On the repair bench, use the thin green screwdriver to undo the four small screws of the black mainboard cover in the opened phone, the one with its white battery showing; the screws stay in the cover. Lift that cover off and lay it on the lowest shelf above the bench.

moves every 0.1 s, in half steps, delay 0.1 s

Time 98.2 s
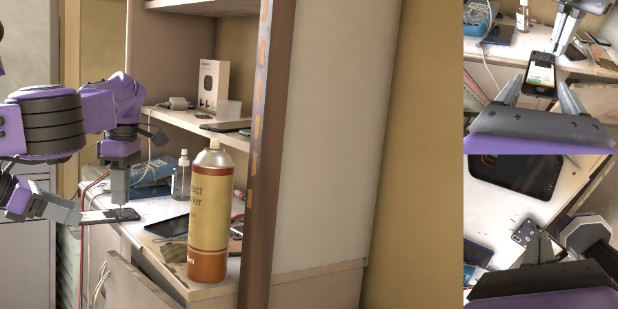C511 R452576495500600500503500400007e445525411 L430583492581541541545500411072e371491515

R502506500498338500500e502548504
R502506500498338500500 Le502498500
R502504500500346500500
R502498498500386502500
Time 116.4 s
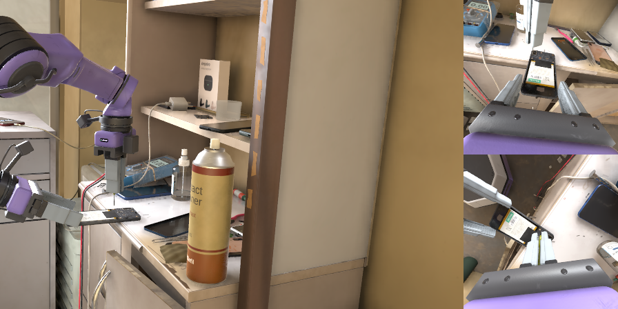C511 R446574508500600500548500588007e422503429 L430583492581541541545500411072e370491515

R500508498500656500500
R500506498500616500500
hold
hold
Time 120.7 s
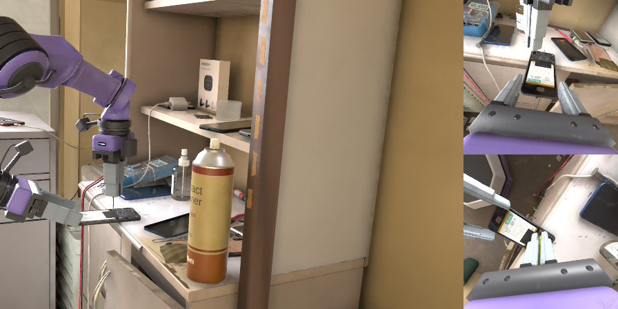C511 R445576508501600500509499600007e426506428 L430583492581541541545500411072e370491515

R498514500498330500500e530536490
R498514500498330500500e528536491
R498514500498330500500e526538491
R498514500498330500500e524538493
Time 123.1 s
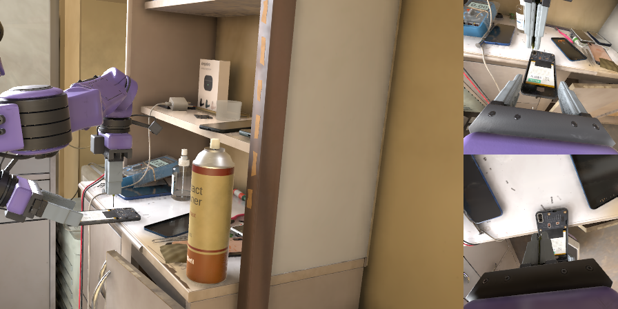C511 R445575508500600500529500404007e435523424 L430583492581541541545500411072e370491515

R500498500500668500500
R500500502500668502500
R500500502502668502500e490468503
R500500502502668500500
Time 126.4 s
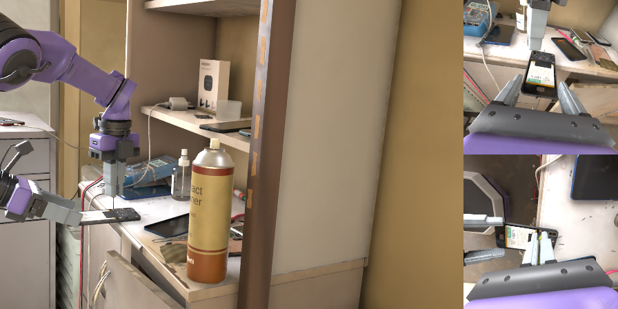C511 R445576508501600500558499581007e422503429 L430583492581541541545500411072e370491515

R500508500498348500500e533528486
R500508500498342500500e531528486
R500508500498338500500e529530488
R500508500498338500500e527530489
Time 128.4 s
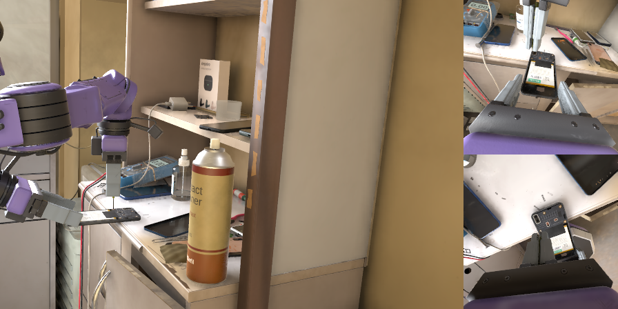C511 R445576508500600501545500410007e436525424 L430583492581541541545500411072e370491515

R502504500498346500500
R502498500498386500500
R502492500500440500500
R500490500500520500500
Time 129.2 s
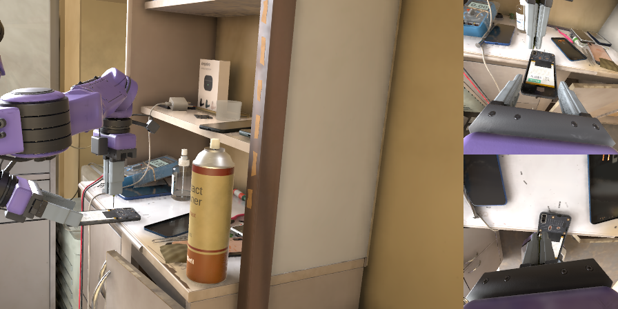C511 R445575508500600500555500416007e435525425 L430583492581541541545500411072e370491515

R500498500502668500500
R500500500502668500500
R500500500500668502500e490466501
R500500502500668502500
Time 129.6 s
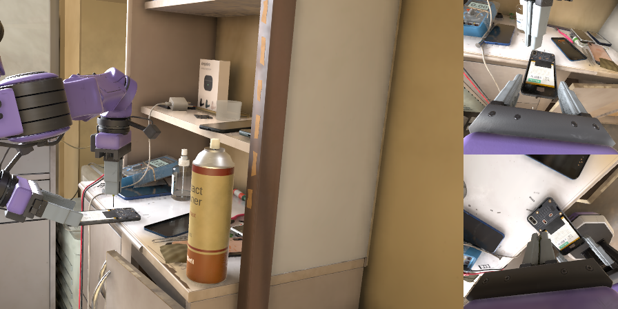C511 R445575508500600501469501405007e435519424 L430583492581541541545500411072e370491515

R500498502500670502500e486472505
R502498502500670500500
R502498500500670500500
R502500500500668500500e484470505
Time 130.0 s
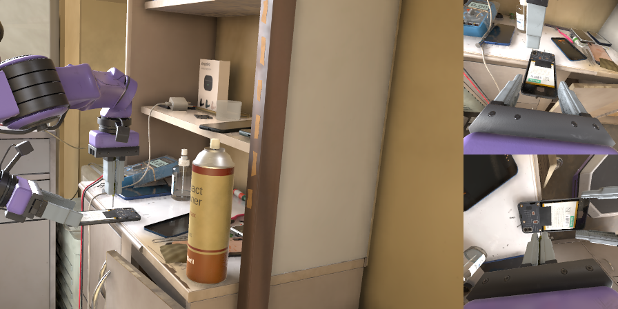C511 R445575508500600500406500465007e432514425 L430583492581541541545500411072e370491515

R502500500502668500500
R502500500502668500500
R502500498500668500500e480472507
R502498498500668500500
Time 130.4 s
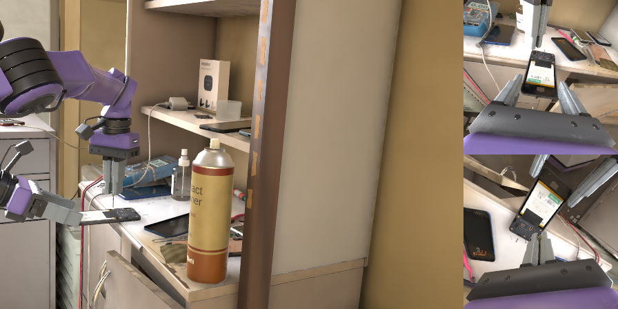C511 R445575508501600501414500551007e429509426 L430583492581541541545500411072e370491515

R502498498500670500500
R502498500502670500500e474474509
R500498500502670500500
R500502500502668500500
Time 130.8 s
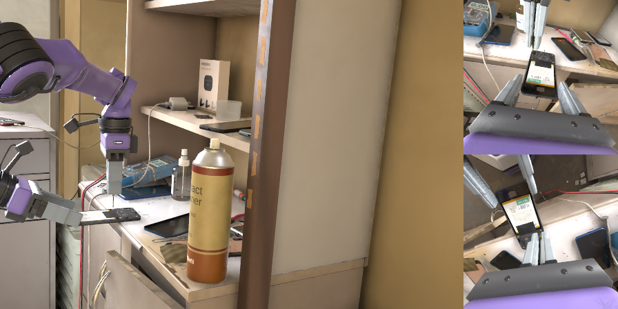C511 R445575508501600500487500599007e425505428 L430583492581541541545500411072e370491515

R500504498500660500500
R502502498500618500500e482488507
R502500500500570500500
hold
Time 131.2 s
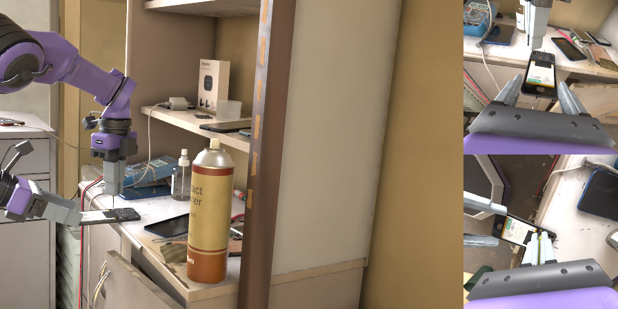C511 R445575508501600500554500584007e422503429 L430583492581541541545500411072e370491515

hold
hold
hold
R498502498
R498504498
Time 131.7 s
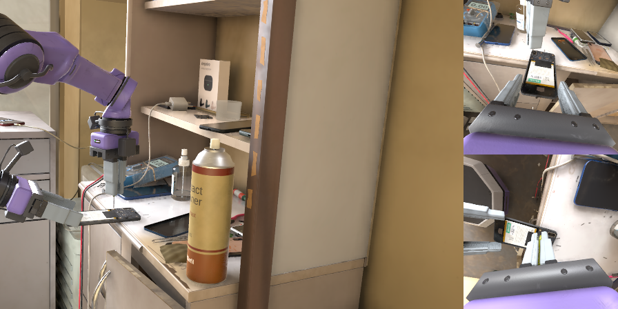C511 R446575508501600500558500581007e422503429 L430583492581541541545500411072e370491515

R498508500
R500510500
R500510500
hold
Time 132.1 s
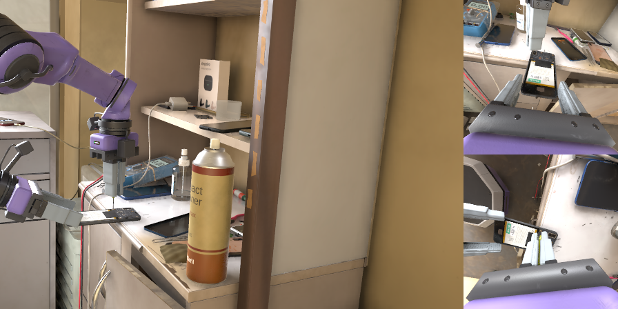C511 R445576508501600500558500581007e422503430 L430583492581541541545500411072e370491515

hold
hold
R500508500500450500500
R500508500500400500500
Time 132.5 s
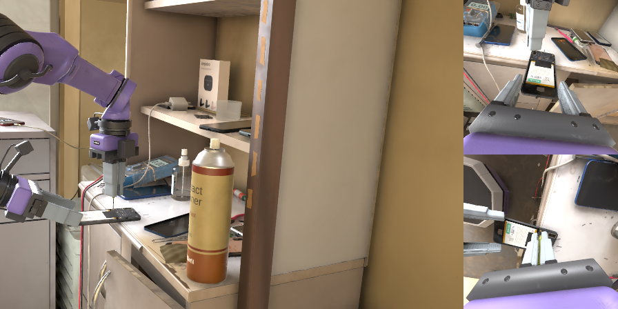C511 R445576508501600500555500584007e422503429 L430583492581541541545500411072e370491515

R500508500500358500500
R500508500500340500500e533526486
R500508502498334500500e533534486
R498508502498332500500
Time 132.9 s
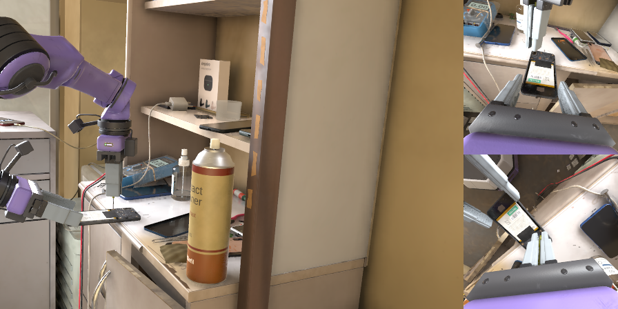C511 R445576508501600501481500598007e426506427 L430583492581541541545500411072e370491515

R498508500498330500500
R498508500498330502500
R498508500498330500500e526536491
R498508500498330500500e526540493
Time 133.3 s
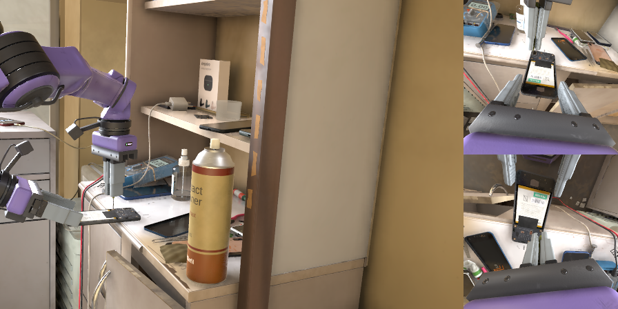C511 R445576508501600501411500546007e430510426 L430583492581541541545500411072e370491515

R498508500498330500500e524542493
R498508500498328502500
R498508498498328502500
R500508498498330502500e516540493
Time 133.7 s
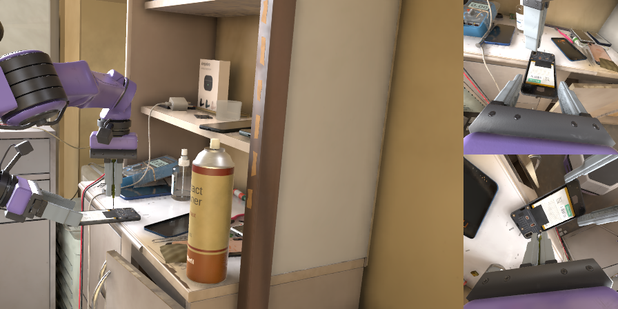C511 R445576508500600500409501459007e433516425 L430583492581541541545500411072e370491515

R500508498500330500500e516536497
R500508498500330500500e516540493
R500508498500330500500e512536499
R500508498498330500500e508538500
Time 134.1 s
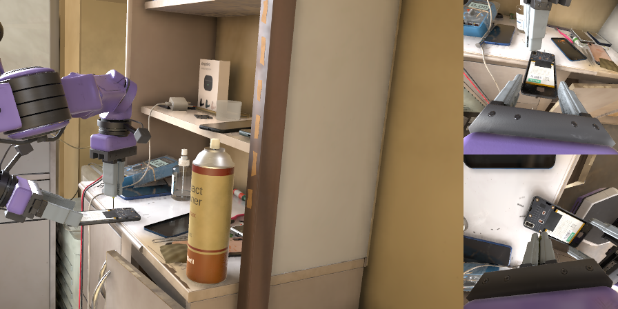C511 R445576508500600501475501403007e435521424 L430583492581541541545500411072e370491515

R500508500498330500500e504540504
R500508500498330500500e504540502
R500506500500330500500e506538500
R502504500500338500500
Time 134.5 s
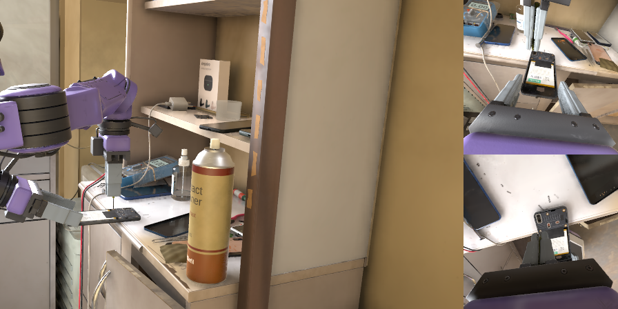C511 R445576508501600500560499420007e435526425 L430583492581541541545500411072e370491515

R502498500500378502500
R500492500500436502500
R500490500500516500500e500496498
R500492500500586500500e498482500
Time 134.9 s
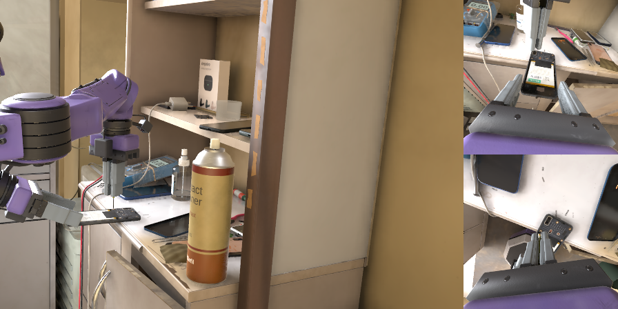C511 R445575508500600500589500455007e436528425 L430583492581541541545500411072e370491515

R500496500500634500500e498474496
R500498500500656500500
R498498500500664500500e496468496
R498498502502668500500
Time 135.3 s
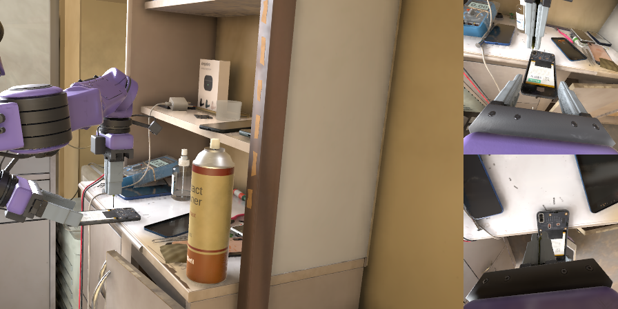C511 R445575508500600500535500406007e435523425 L430583492581541541545500411072e370491515

R498500502502668500500
R500500502500668500500e488466501
R502500500500668502500
R502498500500670502500e488470503
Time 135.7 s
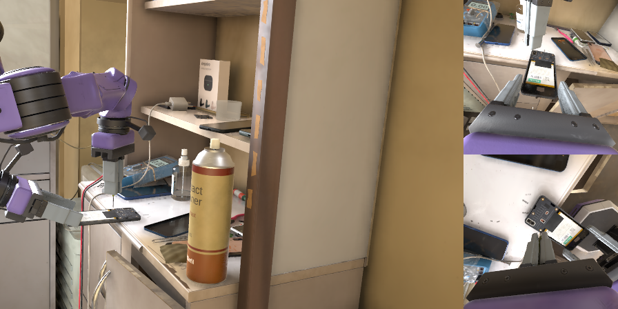C511 R445575508500600500449500414007e434518425 L430583492581541541545500411072e370491515

R502498500500670500500
R502500500500670500500
R502500500500668500500e482470505
R500500500502668500500
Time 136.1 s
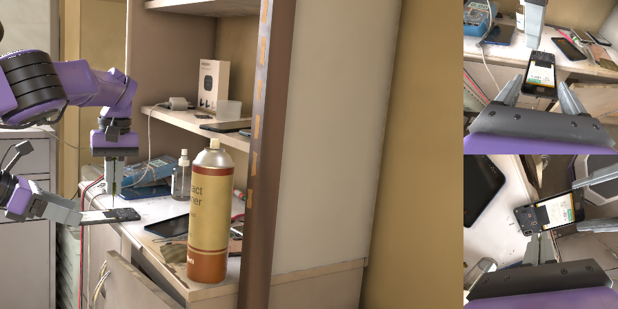C511 R445575508500600500401500487007e431513426 L430583492581541541545500411072e370491515

R502498500502668500500
R502498500502670500500e480472507
R502498500500670500500
R502500500500668502500
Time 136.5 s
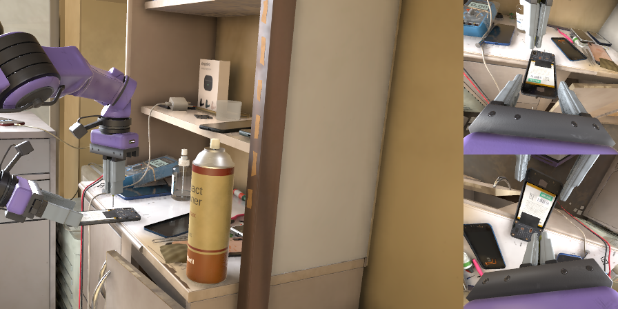C511 R445575508501600500428500569007e428508427 L430583492581541541545500411072e370491515

R502500498500668500500
R500500498502668500500e474472509
R500500498502668500500
R500502498502660500500
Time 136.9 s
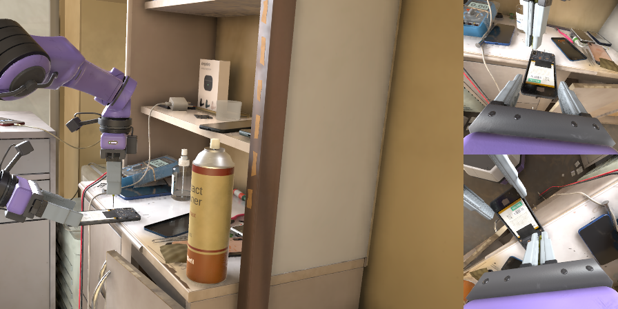C511 R445575508501600500509500600007e424504428 L430583492581541541545500411072e370491515

R500502498500620500500
hold
R500500500
hold
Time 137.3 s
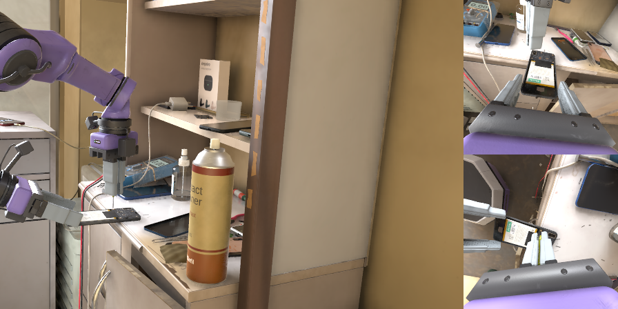C511 R445575508501600500557500582007e421502430 L430583492581541541545500411072e370491515

hold
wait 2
R500504500
R500508500
R500512500
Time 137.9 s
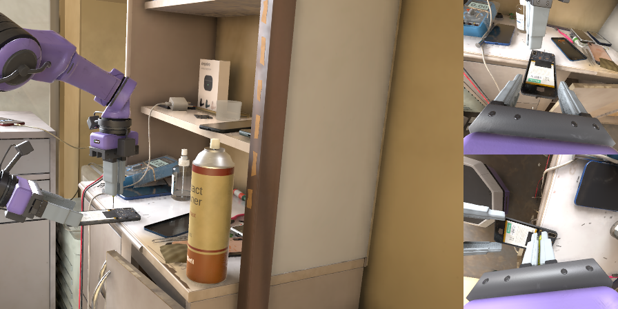C511 R445576508501600500558500582007e421502430 L430583492581541541545500411072e370491515

hold
R500508500
hold
hold
R500508500500454500500e516510493
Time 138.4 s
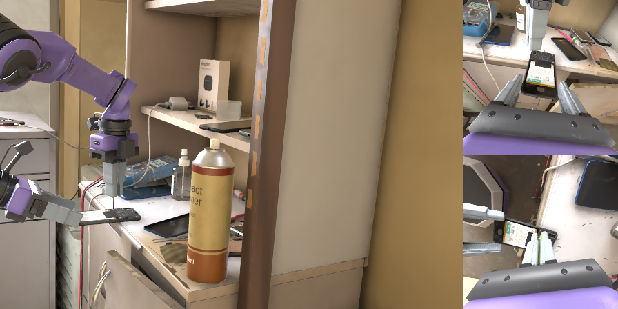C511 R445576508501600500558500582007e421503430 L430583492581541541545500411072e370491515

R500508500500408500500e525516489
R500508500500368500500
R500508502500350502500
R500508502498342500500
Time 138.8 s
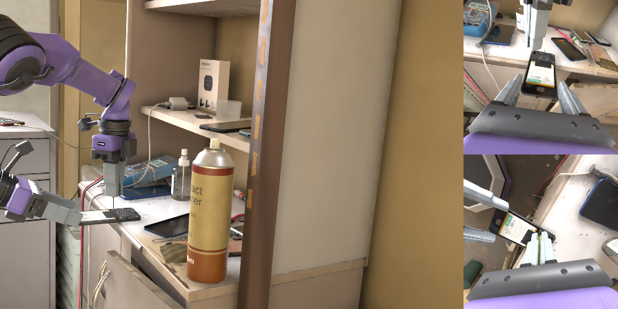C511 R445576508501600500517499599007e424505428 L430583492581541541545500411072e370491515

R500508502498340500500e528530491
R500508500498340500500e530534490
R500508500498340500500
R500508500498340502500
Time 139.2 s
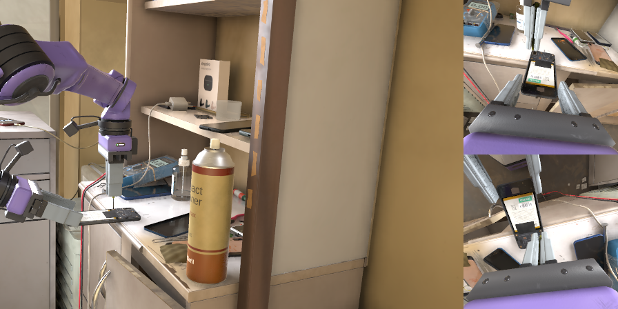C511 R445576508501600500438500578007e428509427 L430583492581541541545500411072e370491515

R500508500500340500500
R500508500500340500500e524534491
R500508500500340500500e522536493
R500508500498340500500e518538495
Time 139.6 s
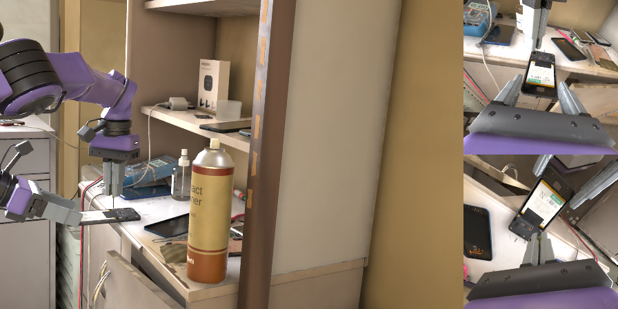C511 R445576508501600501400500506007e431513426 L430583492581541541545500411072e370491515

R500508500498340500500e516536495
R500508498500340500500e518536497
R500508498500340500500e516536495
R500508498500340500500e514534497
